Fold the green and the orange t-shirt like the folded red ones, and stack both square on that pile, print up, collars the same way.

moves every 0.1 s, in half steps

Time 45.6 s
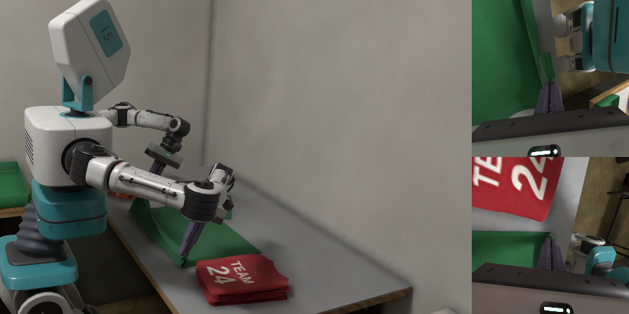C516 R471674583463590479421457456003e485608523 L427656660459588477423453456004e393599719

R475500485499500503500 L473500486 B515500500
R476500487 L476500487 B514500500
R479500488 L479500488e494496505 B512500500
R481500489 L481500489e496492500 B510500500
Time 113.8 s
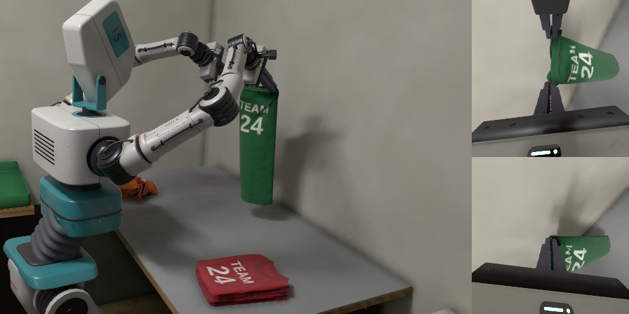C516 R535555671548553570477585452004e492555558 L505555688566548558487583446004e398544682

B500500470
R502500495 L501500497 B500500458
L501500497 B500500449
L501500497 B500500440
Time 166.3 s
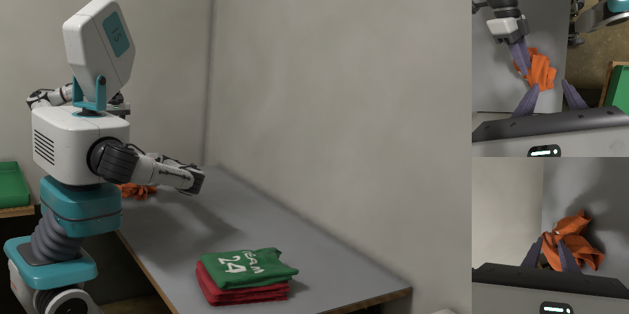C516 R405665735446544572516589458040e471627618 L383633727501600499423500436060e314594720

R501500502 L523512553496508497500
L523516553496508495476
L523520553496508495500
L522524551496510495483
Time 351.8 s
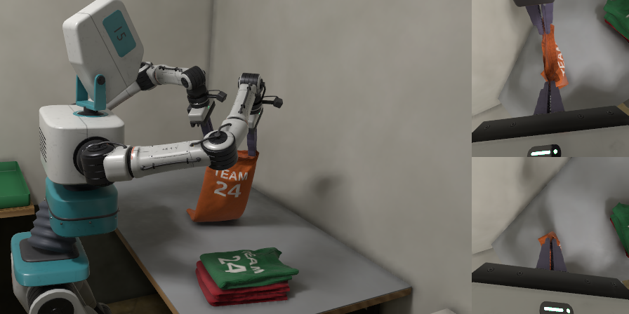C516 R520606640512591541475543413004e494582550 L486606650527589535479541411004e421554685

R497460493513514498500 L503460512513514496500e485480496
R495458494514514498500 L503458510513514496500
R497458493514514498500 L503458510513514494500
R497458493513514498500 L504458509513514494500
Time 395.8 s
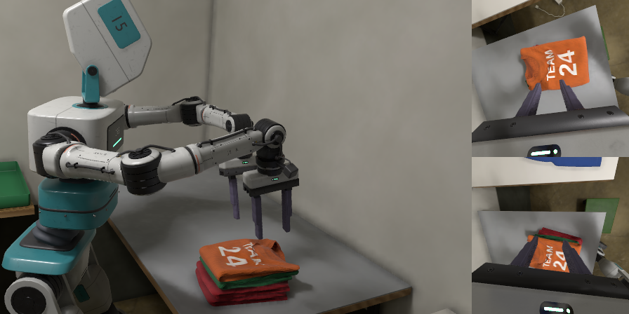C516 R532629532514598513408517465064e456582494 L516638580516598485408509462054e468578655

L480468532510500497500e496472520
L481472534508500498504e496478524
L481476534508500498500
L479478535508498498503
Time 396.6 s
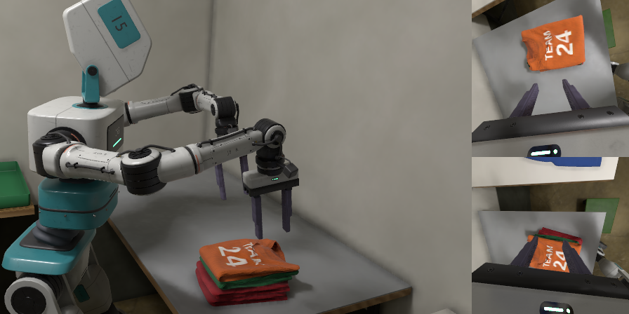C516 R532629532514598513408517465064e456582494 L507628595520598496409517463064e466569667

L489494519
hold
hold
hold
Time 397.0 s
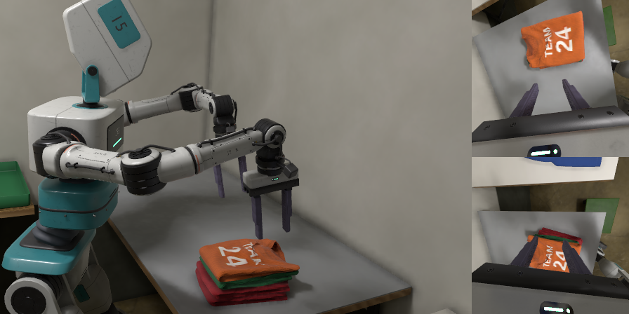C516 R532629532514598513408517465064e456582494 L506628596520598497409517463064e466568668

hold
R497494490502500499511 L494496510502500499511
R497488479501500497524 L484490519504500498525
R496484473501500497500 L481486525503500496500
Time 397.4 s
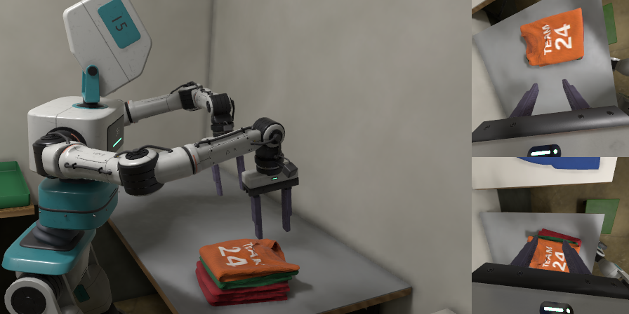C516 R531627529515598513408519465066e455582492 L504627599521598498409519464070e465568670

R495484471503500496539 L480484527503498496540
R496484469503500496500 L479484530
R496482469501500497519 L478484528504500498515e488482526
R496482469501500497500 L479486530505500497500
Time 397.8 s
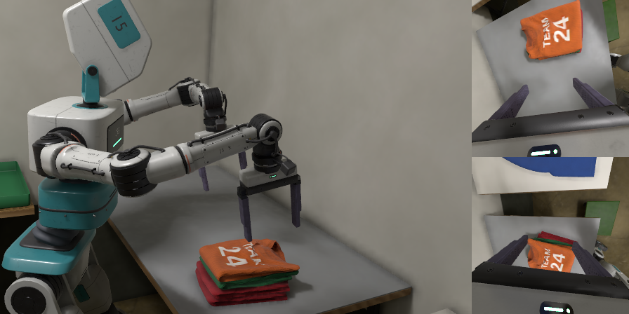C516 R530624523517597515409521465117e452581489 L499623605524597500410522463117e463565676

R497482470502498495511 L478486528504500498511
R497484470 L479486526504500498500
R498488477501500497500 L484488521
R498492486 L491494513
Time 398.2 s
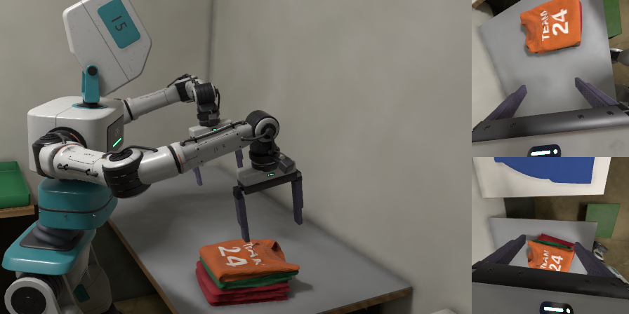C516 R530621517520597516410524465128e449581486 L495620610525597502410524464128e461562681

hold
hold
hold
hold
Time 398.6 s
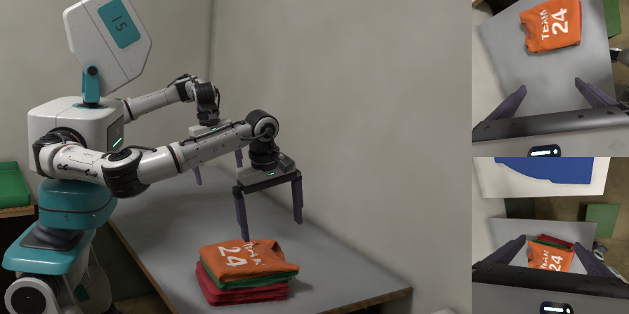C516 R530620517520597516410524465128e449581485 L495620610525597502410524464128e461562682

hold
hold
hold
hold
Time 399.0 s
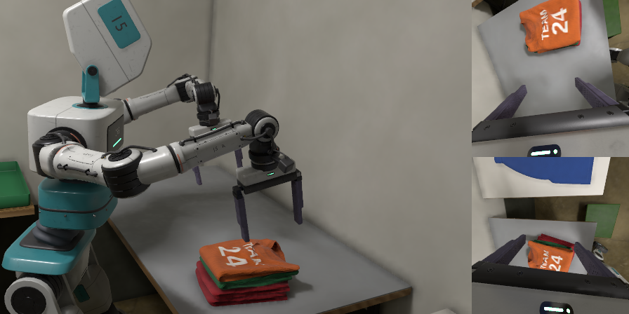C516 R530620517520597516410524465128e449581485 L495620610525597502410524464128e461562681

done
